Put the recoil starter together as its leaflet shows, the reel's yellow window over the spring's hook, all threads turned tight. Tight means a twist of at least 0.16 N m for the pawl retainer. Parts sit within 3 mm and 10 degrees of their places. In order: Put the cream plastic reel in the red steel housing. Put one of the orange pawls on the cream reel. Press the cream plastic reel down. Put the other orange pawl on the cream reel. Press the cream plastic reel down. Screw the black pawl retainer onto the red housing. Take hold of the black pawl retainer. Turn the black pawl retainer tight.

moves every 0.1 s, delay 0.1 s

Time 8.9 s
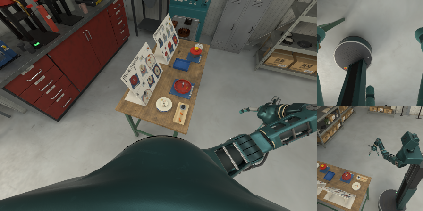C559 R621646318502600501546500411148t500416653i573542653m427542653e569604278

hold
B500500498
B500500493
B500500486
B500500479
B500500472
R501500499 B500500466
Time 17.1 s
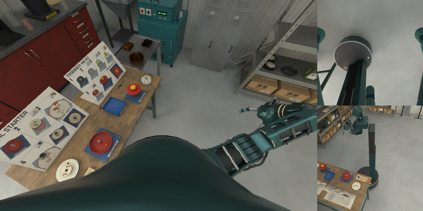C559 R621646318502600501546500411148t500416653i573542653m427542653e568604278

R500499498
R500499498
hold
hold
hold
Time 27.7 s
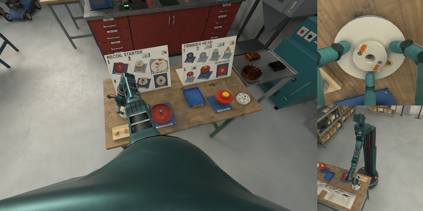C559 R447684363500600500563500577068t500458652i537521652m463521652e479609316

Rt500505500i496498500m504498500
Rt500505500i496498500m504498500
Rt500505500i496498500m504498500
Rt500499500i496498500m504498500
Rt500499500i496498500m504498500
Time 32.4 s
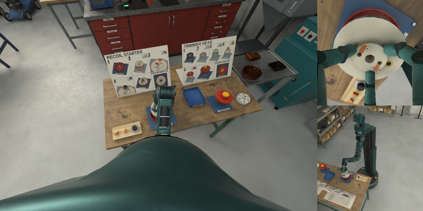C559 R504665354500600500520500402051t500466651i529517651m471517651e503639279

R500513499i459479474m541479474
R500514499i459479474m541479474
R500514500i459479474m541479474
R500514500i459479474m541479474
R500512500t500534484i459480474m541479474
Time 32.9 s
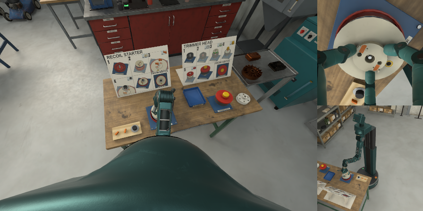C559 R504673354500600500520500402050t500466651i529517651m471517651e503640275

R500510500i459480474m541479474
R500508500i459480474m541479474
R500506500i459480474m541479474
R500504500i459480474m541480474
R500503500i459480474m541480474
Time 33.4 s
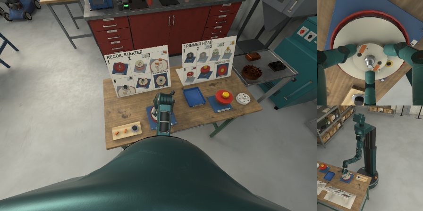C559 R504677354500600500520500402050t500466652i529517651m471517651e503641274

Ri459480474m541480474
Ri459480474m541480474
Ri459480474m541480474
Ri459480474m541480474
Rt500528488i465483481m535483481
Rt500511496i485493495m515493495
Rt500499500i500500501m500500501
Rt500499500i501500500m499500500
Rt500499500i501501500m499501500
Rt500499500i501501500m499501500
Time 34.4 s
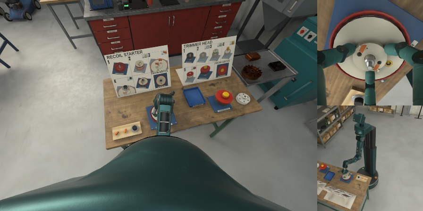C559 R504678354500600500520500402056t500463652i531518652m469518652e503641274

Rt500496500i504503500m496502500
Rt500491500i509505500m492505500
Rt500493500i510506500m490506500
Ri509505501m491505501
Ri506504501m493504501
hold
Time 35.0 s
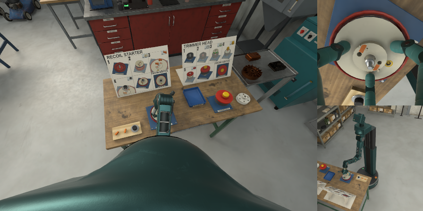C559 R504678354500600500520500402075t500455652i540523652m460523652e503641274

Rt500499501
Rm498501501
Ri501501500m499500500
Rm500500501
R500498500t500504499i496498500m504498500e500497500
R500492500t500510498i488493498m511493498e500491500
R500485500t500514497i481489496m518490496e500483500
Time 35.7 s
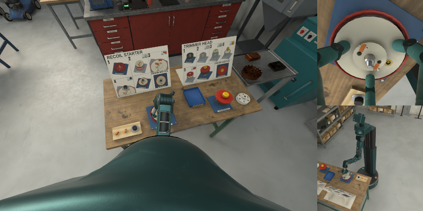C559 R504678354500600500520500402069t500459652i538522652m462522652e503641274

R500478500t500496500i501501500m499501500e500479500
R500472500t500491502e500477502
R500472500i510506502e500477502
R500476500e500477501
R500478500t500499500e500478501
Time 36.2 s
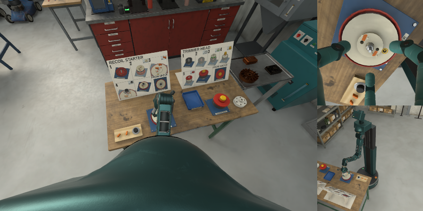C559 R504676354500600500520500402073t500455653i539522652m461522652e503641274

R500480500e500479501
R500480500e500479501
R500479500e500479501
R500479500e500479500
R500479500e500479500
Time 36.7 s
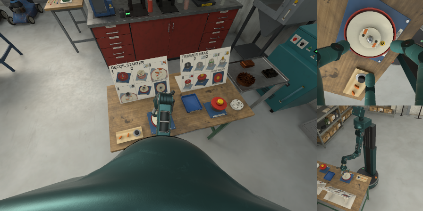C559 R504676354500600500520500402073t500455653i539523652m461522652e503641274

R500479500e500478500
R500481500e500478500
R500486500e500479498
R500493500e500487498
hold
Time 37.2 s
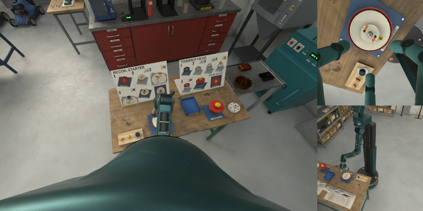C559 R504678354500600500520500402074t500455653i539523652m461522652e503641274

hold
R500499500
hold
Rt500501500i499500500m501500500
R498500499502495500500t500507500i494497500m505497500
R496502497505488500500t500512500i490494500m510494500
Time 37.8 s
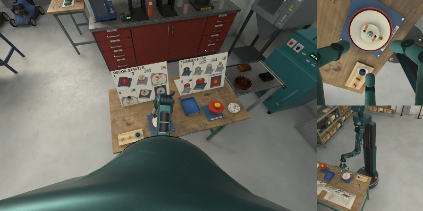C559 R504678354500600500520500402073t500455653i539522652m461522652e503641273

R490505493510482499500t500512500i490494500m510494500
R484508490515478498500t500513500i490494500m510494500
R479510488518476498500t500506500i490494500m510494500
R476512486519476498500t500506500i496498500m504498500
R472515485518475497500t500504500i496498500m504498500
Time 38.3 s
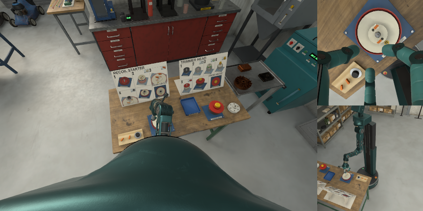C559 R497682350499597523554520418039t500472653i524514652m476514652e502644256

R469517483516474496500t500505498i495497498m505497498
R465518483511473495500t500501500i499500500m500500501
R463519482506472495500t500503499i497499499m502499499
R461520482503471494500t500508497i491495496m509495496
R460520481502470494500t500499501i500500501m500500501
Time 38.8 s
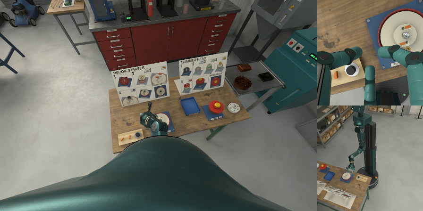C559 R479691342490591540586528458029t500478652i520512651m479512652e502644245

R460520481502470494500m498501502
R460520481502470494500t500495502
R460520482501471494500
R461519482500471494500
R464518483497472492500
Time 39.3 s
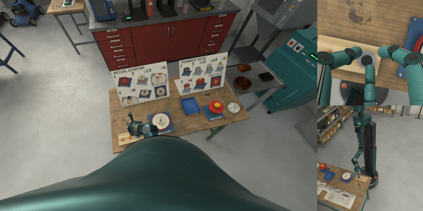C559 R458701332481591536598517508031t500476653i520512653m480512653e502644250

R466516485494473490500
R468514487491474488500
R471513489488475487500
R475511491487475486500
R478509492487476487500
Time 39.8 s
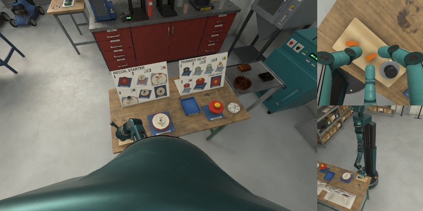C559 R441710324488598515585503552031t500476653i521512653m480512653e492641269

R484506494489479489500
R491503496493483493500
R497501498496490497500
hold
R501500500500499500500
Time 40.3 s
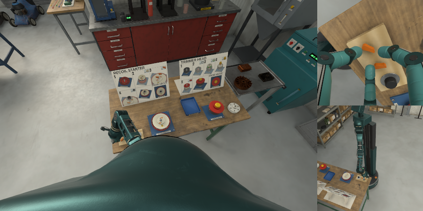C559 R436712321500600500567500575031t500476653i521512653m480512653e482636281

hold
hold
R499504500500496500500
R499509499500489500500
R499512499500486500500
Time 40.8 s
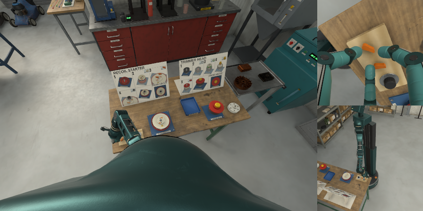C559 R436713321500600500563500578031t500476653i521512653m480512653e481635283

R499512500500487500500
R500510501500491500500
R500508500
R500505500
hold
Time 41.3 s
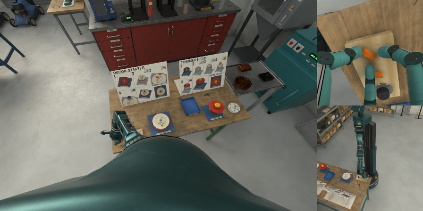C559 R436719321500600500550500587031t500476653i521512653m480512653e478632287

R500500500
hold
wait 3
R500499500
hold
hold
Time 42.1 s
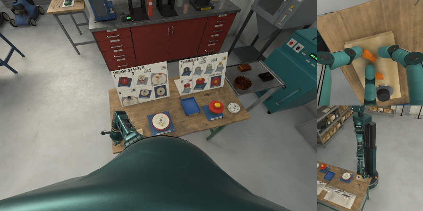C559 R435719321500600500550500587031t500476653i521512653m480512653e478632287

Rt500501500i499499500m501499500
Rt500505500i496497500m505497500
Rt500505500
Rt500501500i495497500m505497500
Ri495497500m505497500
Ri495497500m505497500
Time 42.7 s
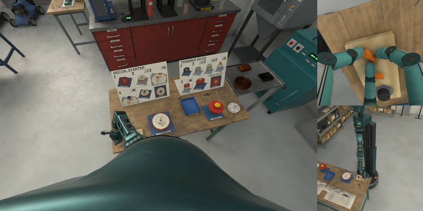C559 R435719321500600500550500587022t500478653i516509653m485509653e478632287

Ri495497500m505497500
Ri495497500m505497500
Ri495497500m501499500
Rt500504498i496498497m504497497
Rt500508497i493496495m509495495
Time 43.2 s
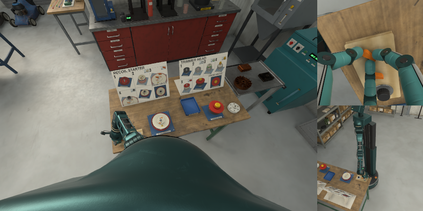C559 R435718321500600500550500587015t500478653i511506654m489507654e478632287

Ri492495494m509494494
hold
R501495500
R501489500m508495496
R504485502503502503500
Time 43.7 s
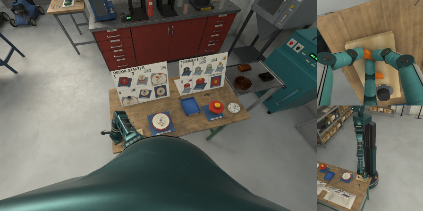C559 R436717321500600500550500587013t500479652i511506652m490506652e479633286

R508484504506506506500
R518485507511509510500t500507497i491495495m509495495
R528485511516511514500t500508497i490494494m510494494
R538484516519512514500i489494494m511493494
R545483521518513512500
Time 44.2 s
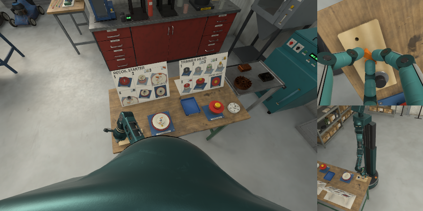C559 R444709325485597519562494579013t500480652i511506652m490506652e494642268

R550485525514514507500
R552486528508515502500
R552487530504515499500
R552489530502515498500
R553491530500515498500
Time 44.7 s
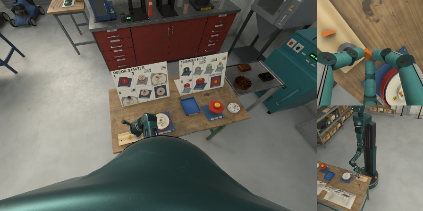C559 R470701339485591539580488559012t500480652i511506652m490506653e501643262

R554492530499515498500
R552495529492515497500
R549497528484514497500
R541500526478513498500
R534505522475512499500
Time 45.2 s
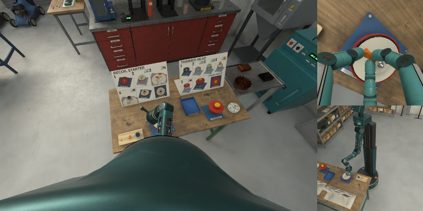C558 R496698354497596527592492539012t500480652i511506652m490506653e506638283

R524508516479510499500
R515509509485509500500
R506508502492506500500
R502503500
Rt500506497i491495495m508495495
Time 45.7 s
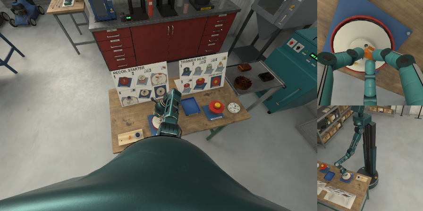C559 R505703359500600499597501525012t500480652i511506652m490506653e511627301

Rt500506498i492495496
R499501500
R499505500500499500500i492495496m508496496
R500509500500498500500
R500510500
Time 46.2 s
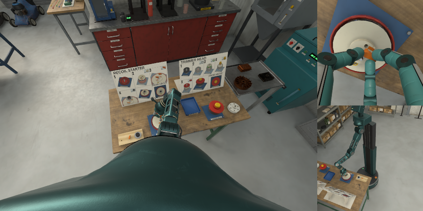C559 R505704359500600500597500526013t500480653i511506653m490506652e511627302

R500509499500499500500
R500508500
R500506501
R500504500500499500500
R500503500500497500500
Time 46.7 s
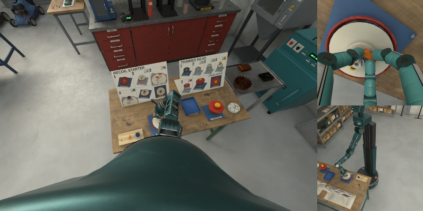C559 R505708359500600500596500528013t500480653i511506653m490506652e511625304

R500503499500496500500t500507497i490494494m509495495
R500503499500496500500t500508496m510495494
R500503500500496500500i489493493m511494494
R500503500500495500500
R500502500500495500500t500507497i489494494m510495495
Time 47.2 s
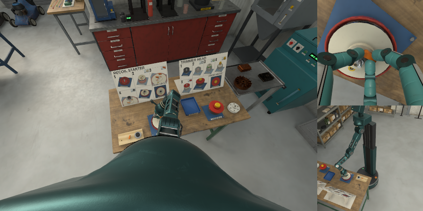C559 R505708359500600500594500534012t500480652i511506652m490506652e511624306

R500502500500496500500m510495495
R500502500500496500500t500508497m511495494
R500502500500496500500m510495494
R500502500500499500500m510495494
R500501500500503500500m510495495
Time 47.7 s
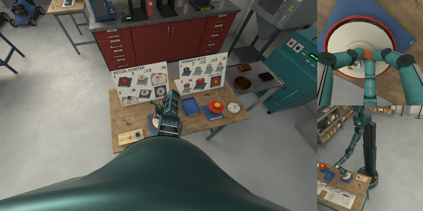C558 R505708359500600500591500541012t500480652i511506652m490506652e511622308

R501501500500505500500
R501501500500506500500
R500502499500506500500
R500502499500505500500
R500502499499502500500
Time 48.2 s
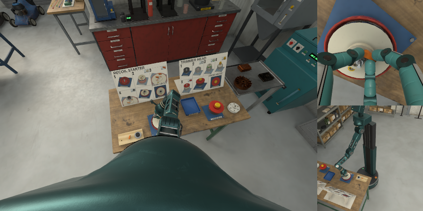C559 R505708359500600501595500532012t500480652i511506652m490506652e511625305

R500501500499498500500i488493493m510495495
R500501500500497500500
R500501499500498500500
Rm511495495
Rm510496495
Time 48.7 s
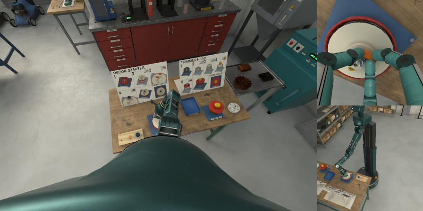C559 R505708359500600500594500534012t500480652i511506652m490506652e511624306

Rt500507497i490494494m509496495
Rt500503499i495497498m504498498
Rt500499500i501500500m499500500
hold
Rt500498500i501501500m499501500
Rt500498500i501501500m498501500
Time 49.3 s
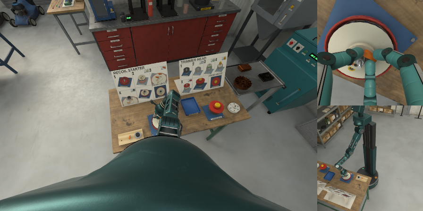C559 R505708359500600500594500534016t500478652i512507653m489506652e511624305

R500500500t500496500i503502500m497502500
Rt500495500i509505499m491505500
Rt500498500
Rt500501500i505503500
Rm497502500
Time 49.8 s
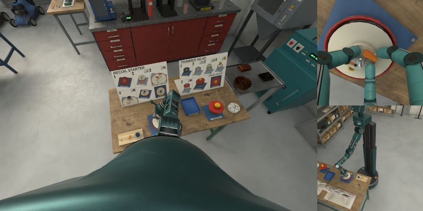C559 R505708359500600500594500534031t500474652i520512652m480511652e511624306

R500497500
R500492500
R503490501
R506491503
R508495504
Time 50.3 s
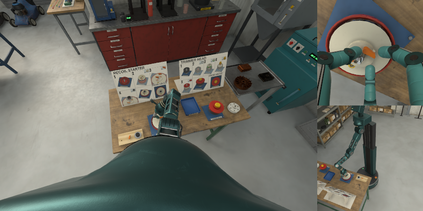C559 R507705359500600500594500534032t500476652i521512652m479512652e512625305

R508499505
R506502504
R503504501
R501504500
R500504500
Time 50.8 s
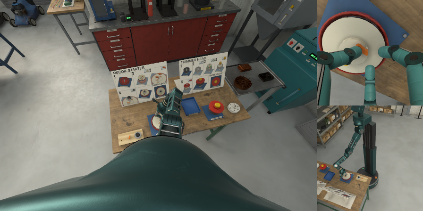C559 R509706361500600500594500534032t500476652i521512652m479512652e513622307

R500503500
hold
hold
R498490499503496499500
R495480497507492499500
